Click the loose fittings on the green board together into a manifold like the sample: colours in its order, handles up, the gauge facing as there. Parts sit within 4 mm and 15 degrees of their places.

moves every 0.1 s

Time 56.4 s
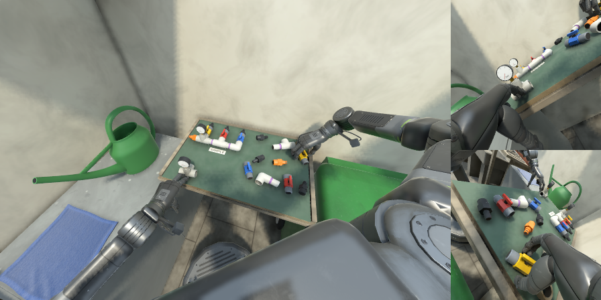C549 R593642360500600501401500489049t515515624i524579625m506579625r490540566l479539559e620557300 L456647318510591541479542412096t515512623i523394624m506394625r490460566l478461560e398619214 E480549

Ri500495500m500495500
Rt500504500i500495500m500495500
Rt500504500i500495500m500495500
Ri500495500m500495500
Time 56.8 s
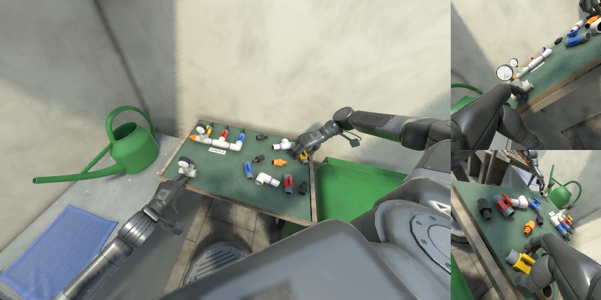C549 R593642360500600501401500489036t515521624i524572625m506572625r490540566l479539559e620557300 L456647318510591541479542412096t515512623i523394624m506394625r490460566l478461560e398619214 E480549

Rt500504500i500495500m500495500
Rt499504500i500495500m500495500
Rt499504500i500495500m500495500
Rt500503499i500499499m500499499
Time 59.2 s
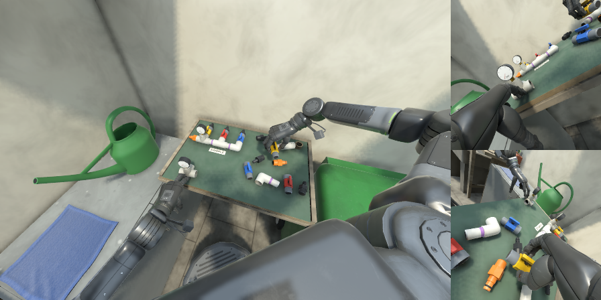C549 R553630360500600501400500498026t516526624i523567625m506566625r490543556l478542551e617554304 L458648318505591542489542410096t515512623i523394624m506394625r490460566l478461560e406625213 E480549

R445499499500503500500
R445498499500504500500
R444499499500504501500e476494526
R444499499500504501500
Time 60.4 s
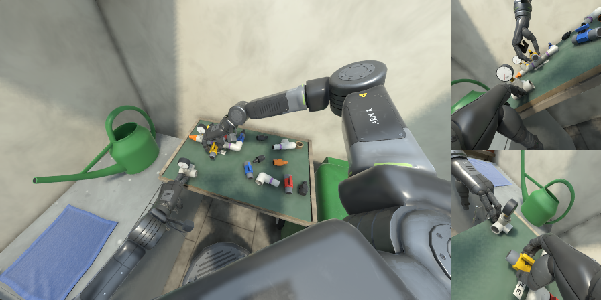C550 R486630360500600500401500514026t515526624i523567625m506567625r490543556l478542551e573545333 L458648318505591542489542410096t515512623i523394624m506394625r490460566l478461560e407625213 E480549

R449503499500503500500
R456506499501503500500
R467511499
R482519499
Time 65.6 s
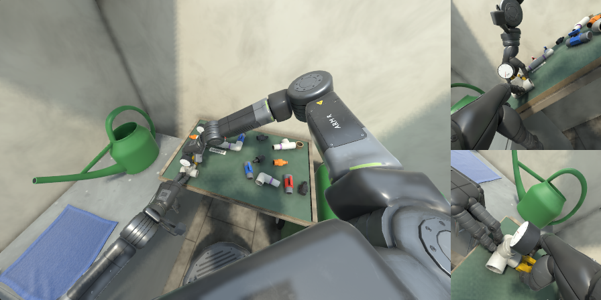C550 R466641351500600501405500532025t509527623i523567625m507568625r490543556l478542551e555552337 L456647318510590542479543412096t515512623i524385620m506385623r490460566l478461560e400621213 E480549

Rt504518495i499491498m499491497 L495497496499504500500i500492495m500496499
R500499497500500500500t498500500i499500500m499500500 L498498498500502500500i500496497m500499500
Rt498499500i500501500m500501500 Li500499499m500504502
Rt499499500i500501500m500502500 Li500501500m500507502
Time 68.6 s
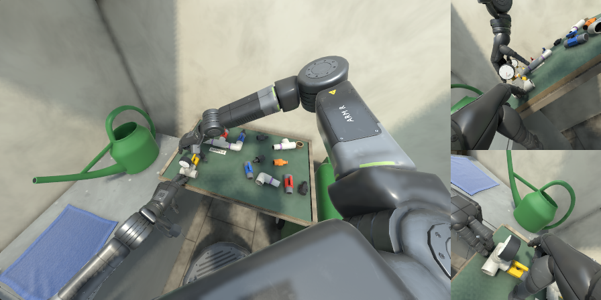C550 R466629351500600501405500532072t516488623i515605624m506544575r490540566l478539560e558545336 L455647317511590541477543413096t515512623i523394624m506394625r490460566l478461560e397618213 E480549

hold
R503497499t499510501i499495501m500500499
R507494498t499516501i499489501e504494499
R517492497501501500500t500515501i500488501e516490497
R530492494503502499500t500512500i500491499
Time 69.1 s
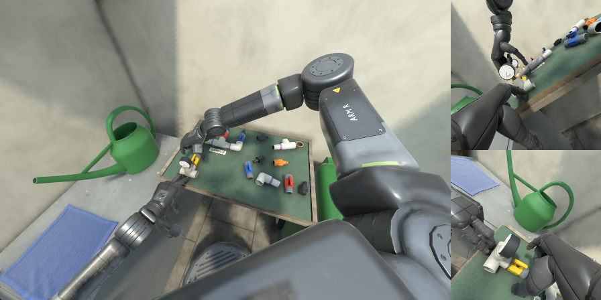C550 R469627350500600501405500532051t515502624i515593626m506544574r490540566l478539560e561542335 L456647317511590541477543413096t515512623i523394624m506394625r490460566l478461560e397618213 E480549

R542494492504503498500t500513500i500491499
R548495491504503498500t500513500i500489500
R551498490504503498500t500512500i500487500
R552500489504503498500t500508500i500488500
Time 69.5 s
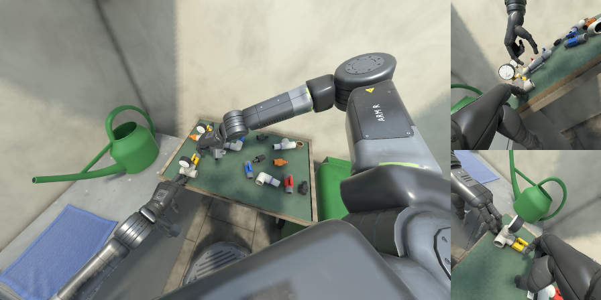C550 R487625347503600507407500536030t515517624i515580625m506544574r490540566l478539560e579542331 L455647317511590541477543413096t515512623i523394624m506394625r490460566l478461560e397618213 E480549

R551500489504503498500t500502500i500496500r500500499
R552500490504503498500t501514497i502486497m500500497r500500497l501501498e553512473
R551499490504502498500t500501500i500497500m499500500r500499500l501500500e550512469
R551500490504503498500t501507499i501491499m500500499r501500500l501500500e551516463
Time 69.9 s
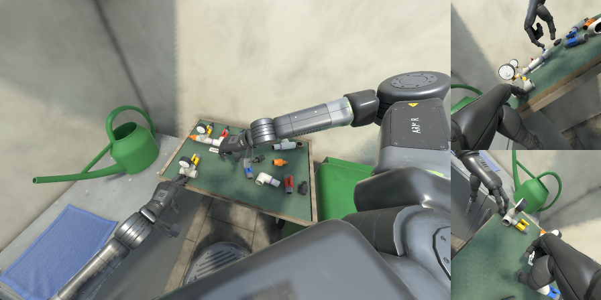C549 R509626343505599513408499540013t515527623i516567624m506544573r490540565l479539559e600547320 L455647317511590541477543413096t515512623i523394624m506394625r490460566l478461560e397618213 E480549

R551500490504503497500t500495501i499504501m500500502r500500501l500500501
R551500490504503497500
R551499490504503498500m500500501
R550500490503503498500
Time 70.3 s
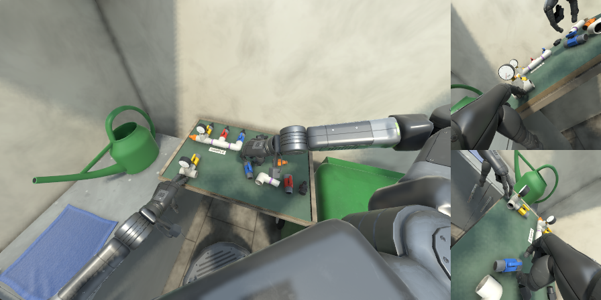C549 R530626339509598519410499544019t515523624i515571625m506543574r490540566l479539559e619552301 L455647317511590541477543413096t515512623i523394624m506394625r490460566l478461560e396618213 E480549

R550500490504503497500
R550500491504503497500
R550500491504503497500e521510436
R550500491503503497500
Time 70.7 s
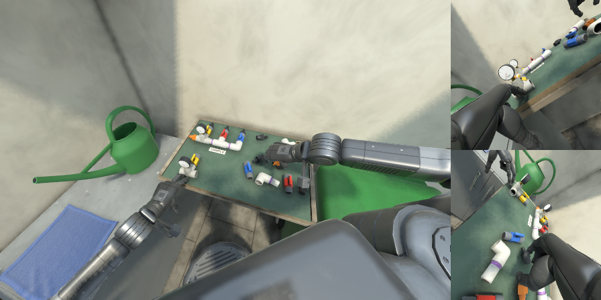C549 R551626336512596524412499548020t515522624i515571625m506543574r490540566l479539559e631558275 L455647317511590542477543413096t515512623i523394624m506394625r490460566l478461560e396618213 E480549

R551500490503503497500
R549500491504503497500
R549501492504503497500e501494448
R547502492504503497500e498492455
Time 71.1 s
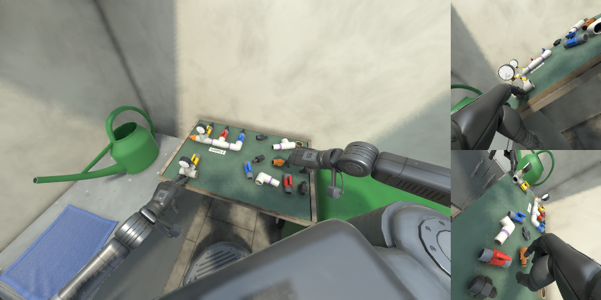C549 R572627332517594528414500552020t515522624i515571625m506543574r490540566l479539559e633557251 L455647317511590542477543413096t515512623i523394624m506394625r490460566l478461560e396618213 E480549

R540502494503502498500e497491465 Le500500500
R529501496502501498500
R516500498501501499500
hold
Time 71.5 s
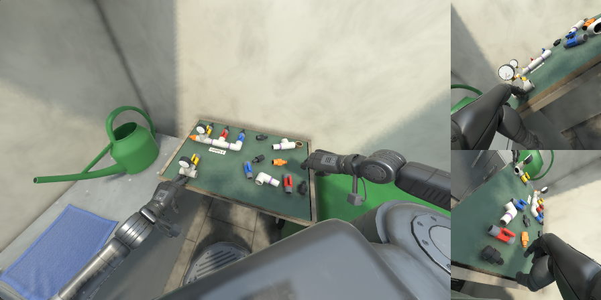C549 R586627330520593531416500554020t515522624i515571625m506543574r490540566l479539559e632554241 L455647317511590542477543413096t515512623i523394624m506394625r490460566l478461560e396618214 E480549

hold
R498499501500500499500
hold
hold
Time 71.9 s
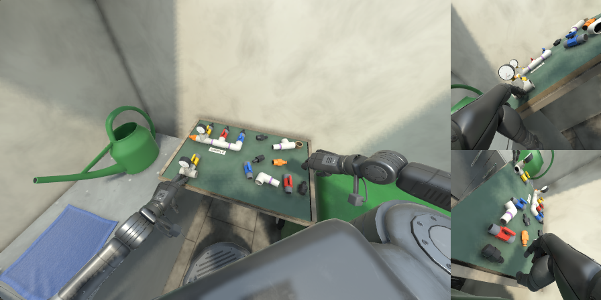C549 R586627330520593531416500554020t515522624i515571625m506543574r490540566l479539559e632554240 L455647317511590542477543413096t515512623i523394624m506394625r490460566l478461560e396618214 E480549

hold
hold
R498500501
R497500502
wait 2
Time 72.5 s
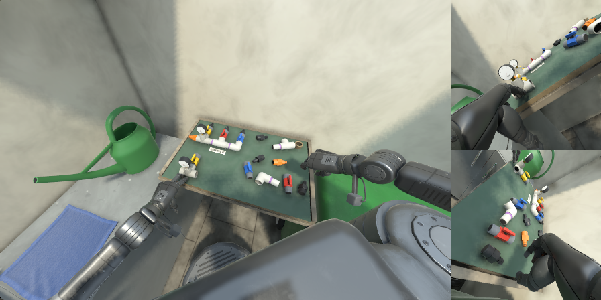C549 R585627330520593531416500554020t515522624i515571625m506543574r490540566l479539559e632554241 L455647317511590542477543413096t515512623i523394624m506394625r490460566l478461560e396618214 E480549

hold
R498502497500499500500
R496506494
R494511490500497500500
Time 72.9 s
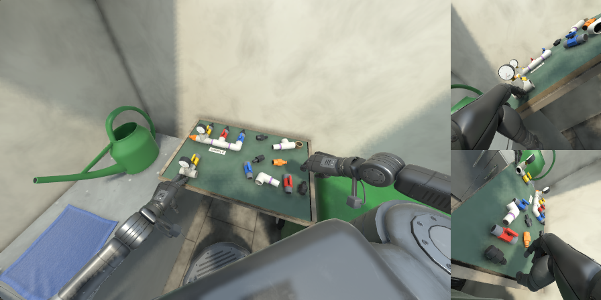C549 R585629328520593532415500553020t515522624i515571625m506543574r490540566l479539559e632554241 L455647317511590542477543413096t515512623i523394624m506394625r490460566l478461560e396618214 E480549

R493515488500496500500
R494519488500497500500
R495521491500498500500e500507501
R497520495e501509502
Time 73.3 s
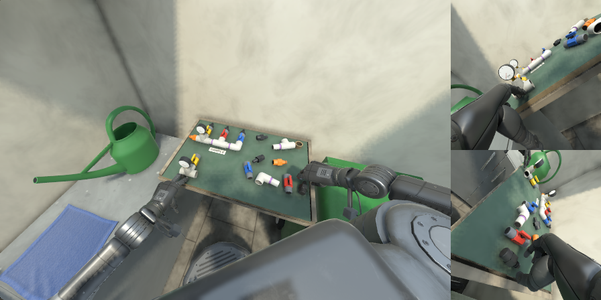C549 R583637324518593533413500549020t515522624i515571625m506543574r490540566l479539559e632555241 L455647317511590542477543413096t515512623i523394624m506394625r490460566l478461560e396618214 E480549

R498518499e501510505
R499513500e500507504 Le499501501
R499508501e500505501
Re500502500
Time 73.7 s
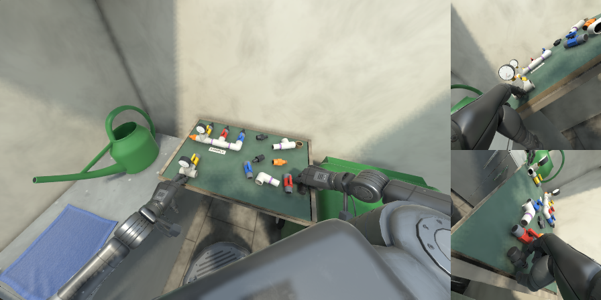C549 R583642324518593533413500549020t515522624i515571625m506543574r490540566l479539559e632558242 L455647317511590542477543413096t515512623i523394624m506394625r490460566l478461560e396618214 E480549

hold
hold
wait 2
Rt500505500i500496500
hold
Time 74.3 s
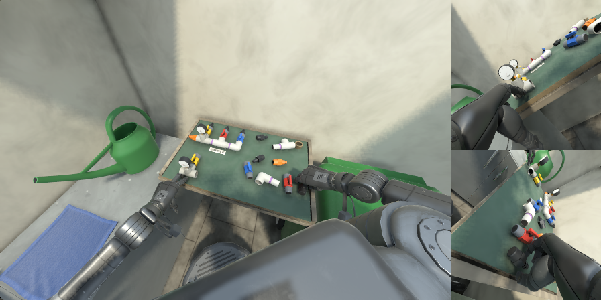C549 R583642324518593533413500549019t515523624i515571625m506543574r490540566l479539559e632558242 L455647317511590542477543413096t515512623i523394624m506394625r490460566l478461560e396618214 E480549

Rt500505500
Rt500504500i500496500
Rt500504500
Rt500504500i500496500
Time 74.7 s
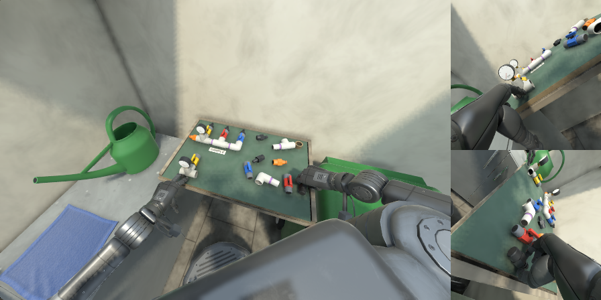C549 R583642324518593533413500549010t516530624i515566625m506543574r490540566l479539559e632558242 L455647317511590542477543413096t515512623i523394624m506394625r490460566l478461560e396618214 E480549

Rt500504500i500496500
Rt499504500i500496500
Rt499504500i500496500
Rt499504500i500496500
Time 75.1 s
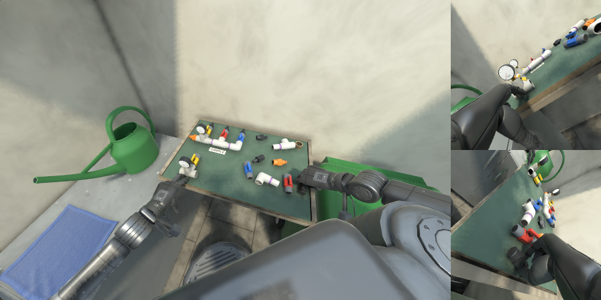C549 R583642324518593533413500549004t515534624i516562625m506543574r490540566l479539559e632558242 L455647317511590542477543413096t515512623i523394624m506394625r490460566l478461560e396618214 E480549

Rt500502499i500497499
Rt501508497i501491497m500500498r500500498l500500498
Rt502515495i502486495m500500497r500500497
Rt502516494i502485494m500500497r500500497l501500497
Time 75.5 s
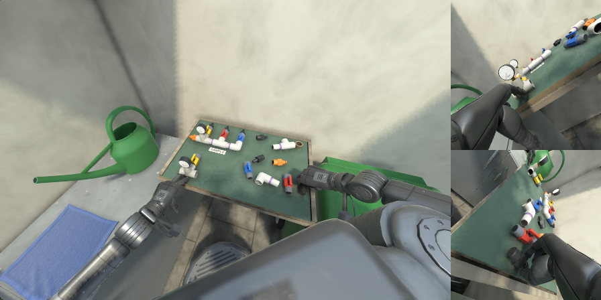C549 R583642324518593533413500549002t515535624i516560625m506544573r490540564l478539558e632558242 L455647317511590542477543413096t515512623i523394624m506394625r490460566l478461560e396618214 E480549

Rt502516494m500500497r500500497
Ri503485495m500500497r500500497l501501498
Rm500500497r500500497l501501498
Rt502515495m500500497r500500497l500500498
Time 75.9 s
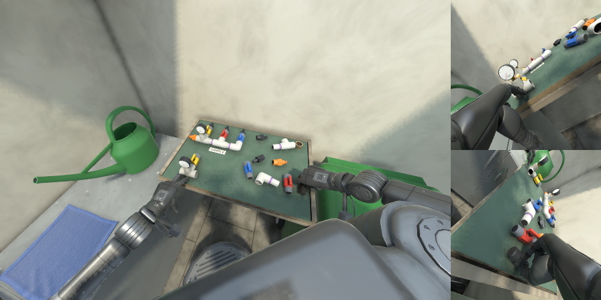C549 R583642324518593533413500549000t515536623i516560625m506544569r490540561l479540555e632558242 L455647317511590542477543413096t515512623i523394624m506394625r490460566l478461560e396618214 E480549

Ri502484494m500500497l500500498
Rm500500497r500501497l500500498
R498494500 L499500501
R497487501m500500497l500501498 L500500502500499500500
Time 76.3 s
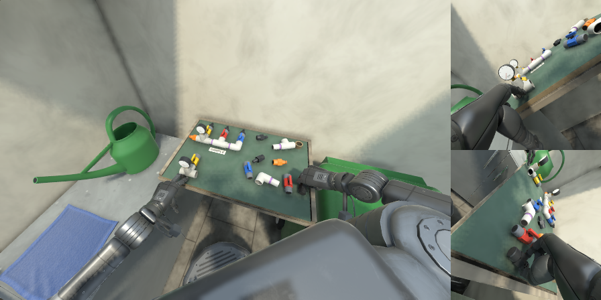C549 R583642324518593533413500549001t515536624i516560625m506544565r490541558l479540553e632558242 L455647317511590542477543413096t515512623i523394624m506394625r490460566l478461560e396618214 E480549

R494477503500499500500 L501500502499498500500
R489468505m500501498r500501499e500494496 L501501502499497500500
R480463509 L501500503
R471464513500499500500 L501500502
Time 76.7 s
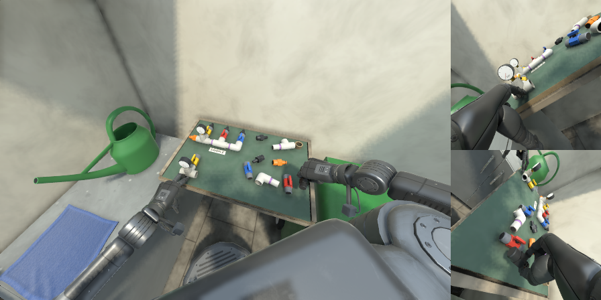C549 R579631326518593533413500549001t515536624i516560625m506545563r490542556l478541551e632556241 L456648318509591541480542412096t515512623i523394624m506394625r490460566l478461560e398620214 E480549

R462472517500498500500r499502499l500501500 L500501501500499500500
R456482520500498500500
R452490522500498500500
R450495522500498500500
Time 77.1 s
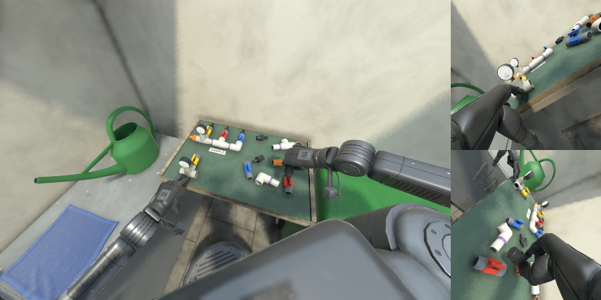C549 R562622333517593533411500546001t515536624i516560625m506545563r490543556l478542551e633559259 L456648318509591541480542412096t515512623i523394624m506394625r490460566l478461560e399621214 E480549

R450498522500498500500
R449498522500498500500
R449498522500498500500
R449498522500498500500
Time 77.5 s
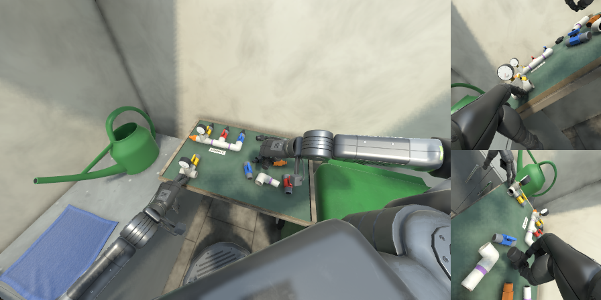C549 R542622342516593534410500543001t515536624i516560625m506545563r490543556l478542551e626555289 L456648318509591541480542412096t515512623i523394624m506394625r490460566l478461560e399621214 E480549

R450499522500497500500
R450499521
R450498521500498501500
R450498521501498501500e454492543 L499499500
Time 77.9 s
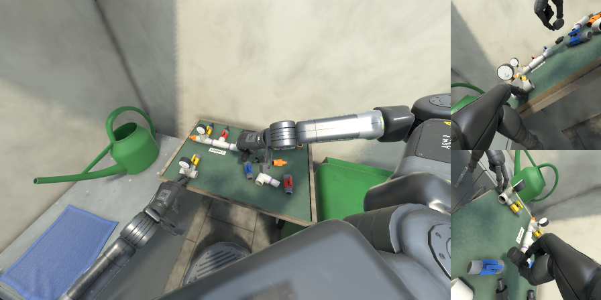C549 R521622351515593534409500541001t515536624i516560625m506545563r490543556l478542551e609551313 L456648318509591541480542411096t515512623i523394624m506394625r490460566l478461560e400621214 E480549

R451498521501497500500e453490538
R450497521
R450497521500498501500
R451499521500498501500
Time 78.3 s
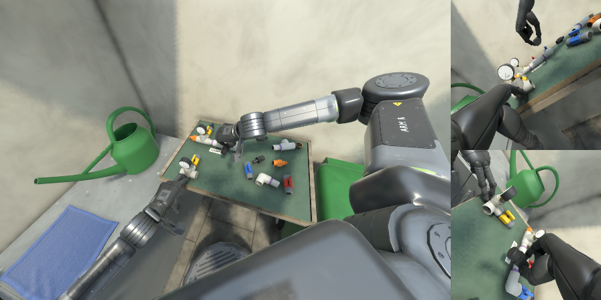C549 R501622360514593534407500538001t515536624i516560625m506545563r490543556l478542551e590548327 L456648318509591541480542412096t515512623i523394624m506394625r490460566l478461560e400621213 E480549

R452498521500497500500
R452498520501497500500t503515495
R454500519e454499513
R458503517500498501500e456501510
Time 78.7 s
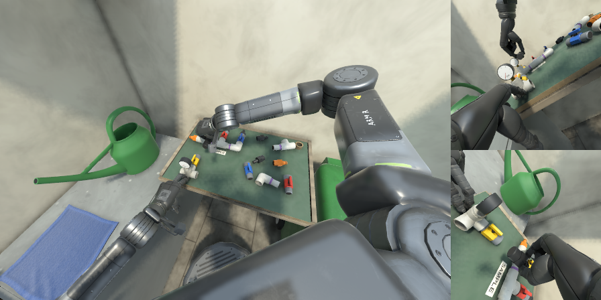C549 R481621369513593535406500535001t516536624i516560625m506545563r490543556l478542551e570547334 L456648318509591541480542411096t515512623i523394624m506394625r490460566l478461560e400621213 E480549

R469510513
R481517508
R492526504501499500500
R498529501
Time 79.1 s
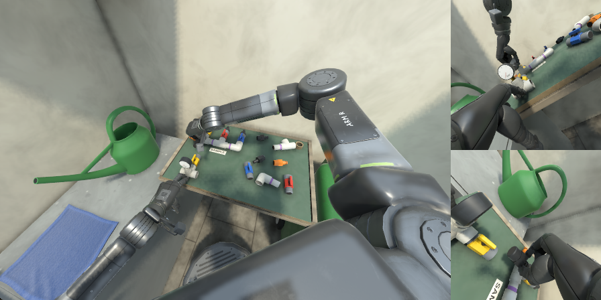C549 R472628373513593535406500533001t516536624i516560625m506545563r490543556l478542551e560552336 L457648318509591541480542411096t515512623i523394624m506394625r490460566l478461560e400621213 E480549

R501530499
R501528499
R501521499
R501514499e497508500
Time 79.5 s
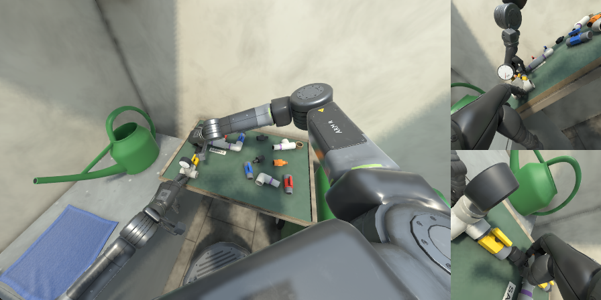C550 R472640373512593535405500533001t516536624i516560625m506545563r490543556l478542551e558560336 L456648318509591541480542411096t515512623i523394624m506394625r490460566l478461560e400621213 E480549

hold
R501501499
hold
hold
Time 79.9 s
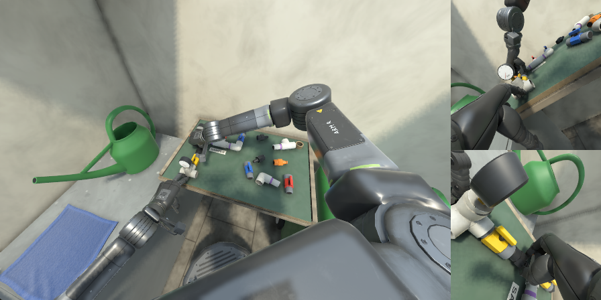C550 R472641373512593535405500533001t516536624i516560625m506545563r490543556l478542551e558560336 L456647318509591541480542412096t515512623i523394624m506394625r490460566l478461560e400620214 E480549

hold
R500499499
hold
R501498498
R502498498
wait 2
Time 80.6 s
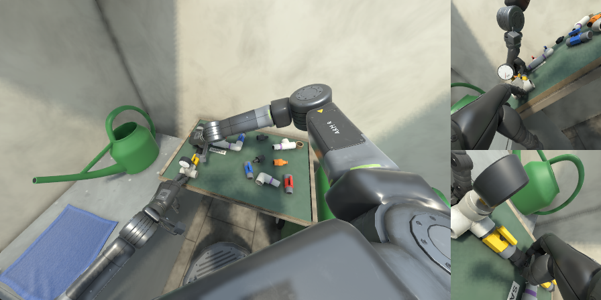C550 R472641373512593535405500533001t516536624i516560625m506545563r490543556l478542551e558560336 L456647318509591541480542411096t515512623i523394624m506394625r490460566l478461560e400620214 E480549

hold
R501500499
hold
R502500498 L501499500
R501500496
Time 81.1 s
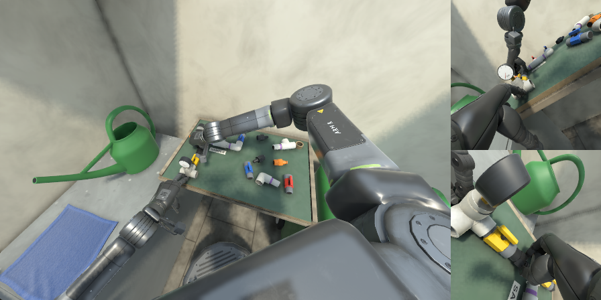C550 R473641372512593535405500533001t516536624i516560625m506545563r490543556l478542551e559560336 L457647318509591541480542412096t515512623i523394624m506394625r490460566l478461560e400620214 E480549

R500500494 L502499499500501500500
R499499493
R498499492
R498499491
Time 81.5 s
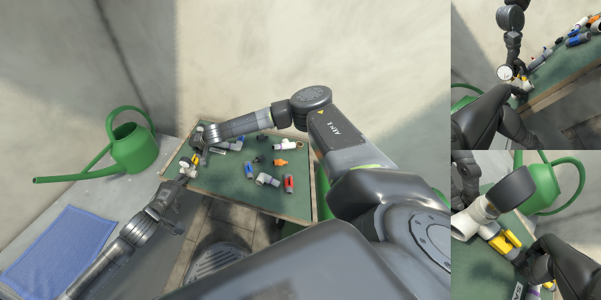C550 R472642369512593535405500533001t516536624i516560625m506545563r490543556l478542551e559561336 L457647318509591541480542412096t515512623i523394624m506394625r490460566l478461560e400620214 E480549

R498499491
R498498493 L501498500
hold
hold
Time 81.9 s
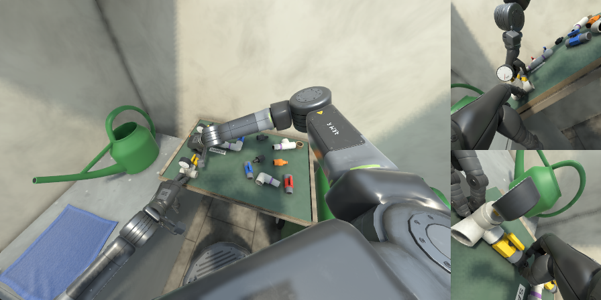C550 R471642367512593535405500533001t516536624i516560625m506545563r490543556l478542551e559561336 L457647318509591541480542412096t515512623i523394624m506394625r490460566l478461560e400620214 E480549

hold
R500499497t503520492i503478490 L501499501i501500500
R499499495t504522492i504477490 L501499503
R499500493t504522491 L502500504
R498501491 L502501506i501497499
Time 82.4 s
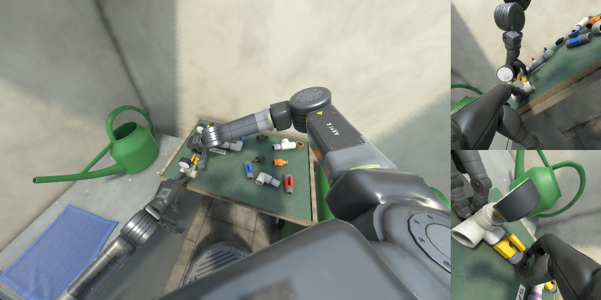C549 R471642367513592536406500533001t514537624i516560625m507545563r490543556l478542551e559562336 L457647319510590542480543412096t515512623i524399626m506396625r490460566l478461560e400621215 E480549

R497501489 L503501507
R496501488 L503500508499500500500i501493497m500496500
R495501487 L503499508i501490497m500493500
R495501486t510522491i505476489 L503499508i500487495m501490499
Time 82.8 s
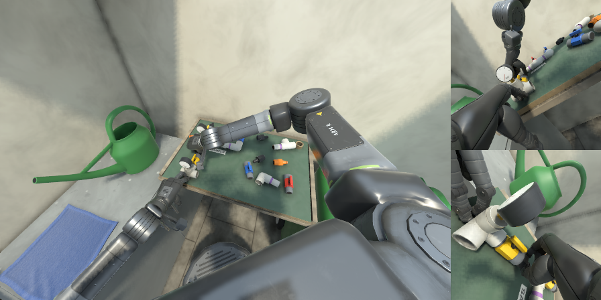C550 R471642366513592536406500534000t511537623i516560625m507545563r490543556l478542551e559562336 L458647320510591541480542412094t515512623i524404627m506403626r490460566l478461560e401621216 E480549

R495500486t506522491i504477490 Li500484495m501486499
L502499506i501481493m501484498
Li501479492m502482497
Rt506522491i501475489 Lm502479496
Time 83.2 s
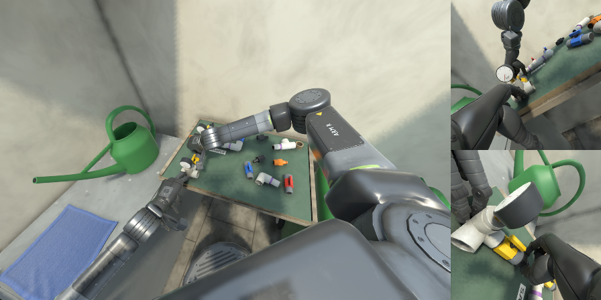C550 R471642367514592537406500535000t513538623i520560625m506545563r490543556l478542551e559563336 L458647320510590542480543412094t515512623i524403626m506404626r490460566l478461560e401621216 E480549

Li500477491m501477496
Li500477491m501477495
Li499478491m501477495
Li499478491m501476495
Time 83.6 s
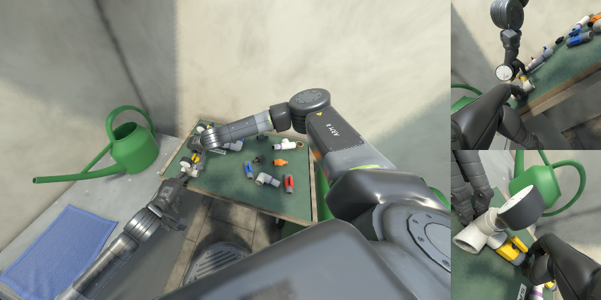C550 R471642366514592537406500535000t509538623i515561625m507545563r490543556l478542551e559563336 L458648320510591541480542411096t515512623i524399625m506399626r490460566l478461560e401621216 E480549

Lm501476494
Li499481491m501476494
R496501486498498501500 L500496504i500483492m501476493
R498500489498499501500 L499495501500501500500
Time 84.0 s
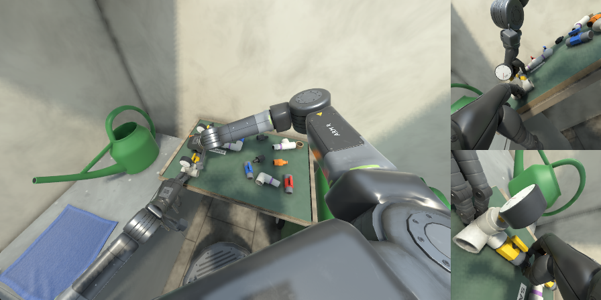C550 R472642366514592536407500536000t509538623i515561625m507545563r490543556l478542551e559563336 L458648320510591541480542411096t515512623i524395623m506395626r490460566l478461560e401621216 E480549

R499499492 L498495497500502500500i499487495m501476493
R500498495499500500500 L497496495i499491497
R500498496 L496497493500502500500i499497499
Rt506520492i504478491 L496498493500502500500m501487495
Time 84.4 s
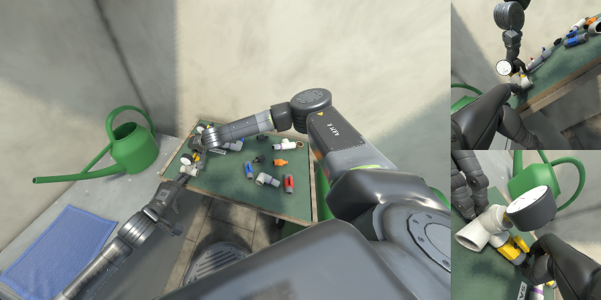C550 R472642366514593535407500537000t511538623i515560625m507545563r490543556l478542551e559562336 L456648317511591541478542412096t515512623i523386620m507381623r490460566l478461560e398619214 E480549

Rt503510497i502490497 L497498495i501508504m500493497
Rt499500500i500501500 Li501507504m500497499
Rt500499500i500501500 Li501506503m500503501
Rt500498500i500501500 Lm499506502
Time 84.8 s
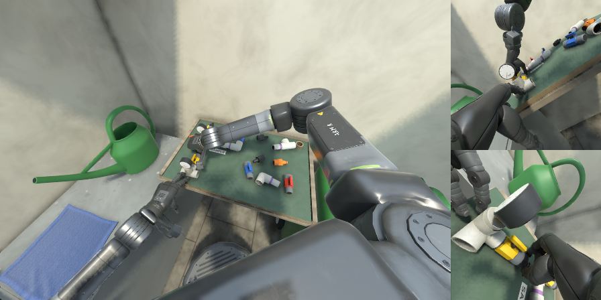C550 R472642366514593535407500536002t510536623i515563626m507545563r490543556l478542551e559562336 L456647316511591541477542412096t515512623i524394624m507379622r490460566l478461560e397618213 E480549

Rt500498500i499501500 Lm499509502
Rt500496500i499503500 L500499499m499510502
R501499500t503492500i500507499m500499505r500498504l501498503 Lm500509502
Rt504493501m500499504r500499503l500499503 Lm500506502
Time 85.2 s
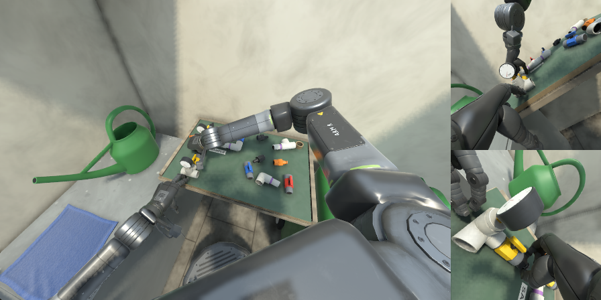C550 R472642366514593535407500536010t511530623i515567625m507544565r490542558l478541553e559562336 L456647316511591541477542412096t515512623i524394624m506391624r490460566l478461560e397618213 E480549

Rt504495501i500502500m500499508r500498506l500499504 L501499499
Rm500500506r500499504
R500496499t502499500m500500506r500500504 L500499497m500501500
R500491499t501498500m500500502r500500502l501498503 L499498494
